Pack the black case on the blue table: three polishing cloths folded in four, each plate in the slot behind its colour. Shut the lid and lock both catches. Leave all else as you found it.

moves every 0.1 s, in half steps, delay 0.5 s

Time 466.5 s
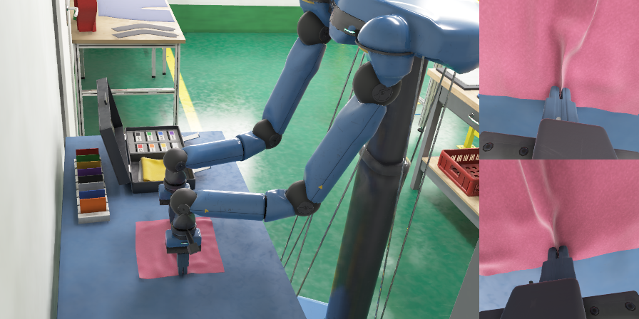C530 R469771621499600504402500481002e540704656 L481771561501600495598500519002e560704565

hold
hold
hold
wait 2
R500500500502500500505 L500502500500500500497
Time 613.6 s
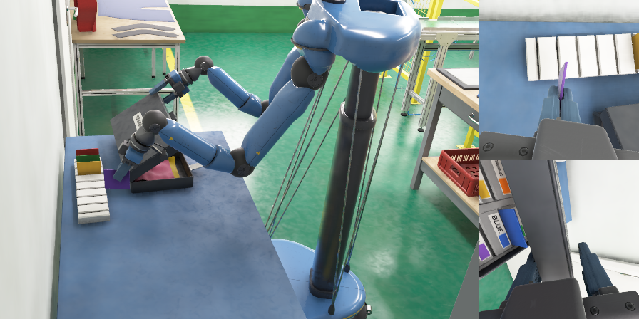C530 R435727759423559476444419483052e550736767 L423740633450587499498501600006e520728648

R450480484506500481500 L524500511502512498500
R448486484506502481500 L524502511502512498500
R445490483506500483500 L522502511500512500500
R443494483504500485500 L524502511500512500500
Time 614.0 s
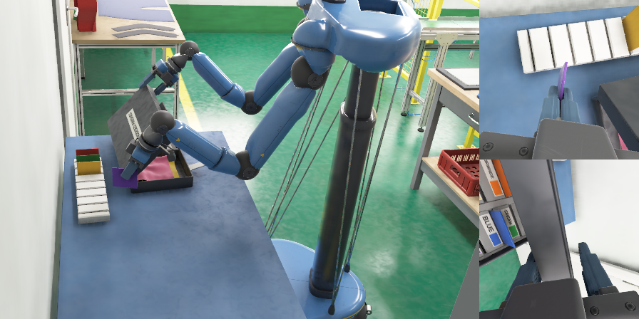C530 R426719756432571479432429479052e532727766 L429740635450586504509501600006e524730648

R443500483503500490500 L524500511500514500500
R444506485501500494500 L522500511500514498500
R448500486 L522502511500512498500
R460496489 L526498511500512500500
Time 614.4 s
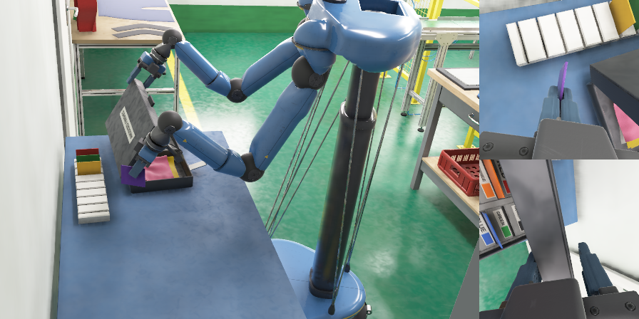C530 R417713753443581483423441477052e516714764 L435739638451587509518500598006e528732648

R475494491502502502500 L530496510500512500500
R485496496 L523496509500512500500
R490498497500500500500 L515498506500508500500
R494500499 L508500503
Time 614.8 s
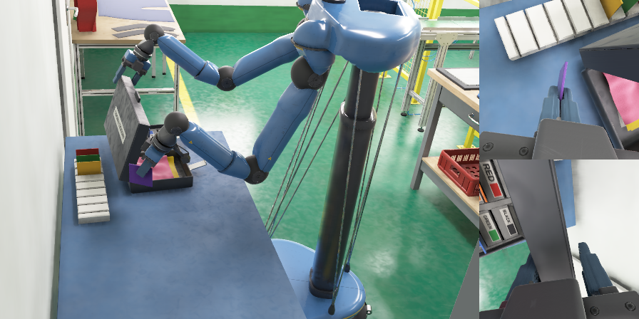C530 R404712749450585484419447475052e505702762 L440739640452587514528500596006e532734649

L502500502
hold
hold
L503500520500508500500
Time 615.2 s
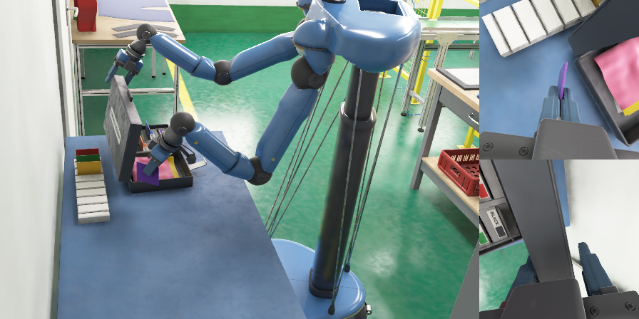C530 R399712748450585485419447475052e501695760 L446739642453587518537501593006e535735649

L502500544500514500500
L502500564500518500500
L504498580502522500500
L505498586502526500500
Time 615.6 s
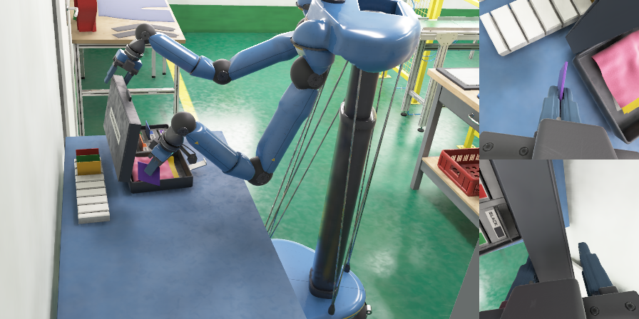C530 R399712748450585485418448475052e501694761 L446739643454587518537501593006e535736649

L505498584500526500500
L505498584500524500500
L505500584500524500500
L505500586500526500500
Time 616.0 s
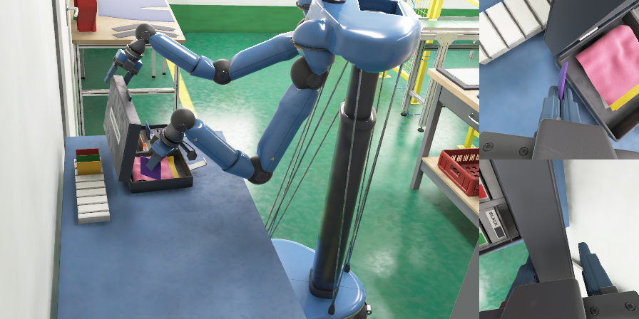C530 R399711748450585485418448475052e501694761 L447739654456587523548500588006e536736651

L505500586502526500500
L505498584502526500500
L502498582500524500500
L500500583500520500500
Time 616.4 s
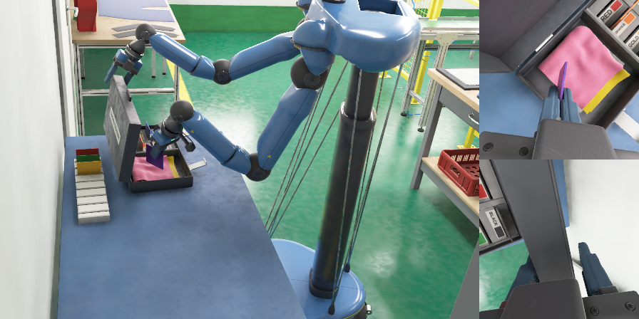C530 R399711748450585485418448475052e501694761 L448739673462587531563500577006e535736656

L496500583502518502500
L492498582502516502500
L490500582500512500500
L488500582500512500500
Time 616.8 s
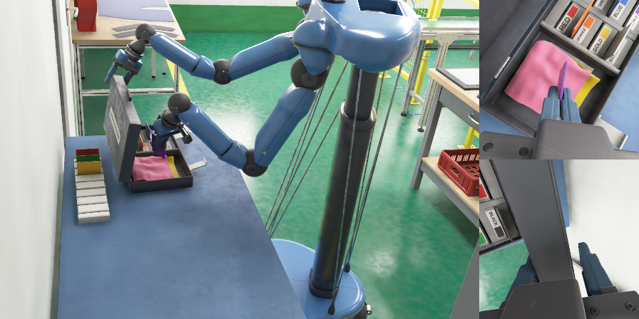C530 R399712748450585485418448475052e501694761 L448739692469587538578500563006e532735661

L488500582500512500500
L490500582502512500500
L490500580502512500500
L488500580500512502500
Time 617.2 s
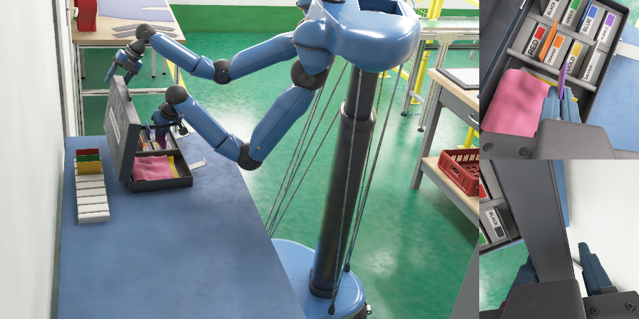C530 R399711748450585485418448475052e501694761 L447740713474587542586500552006e527732669

L490500582500512502500
L490500582500512500500
L490504578500512500500
L489526560
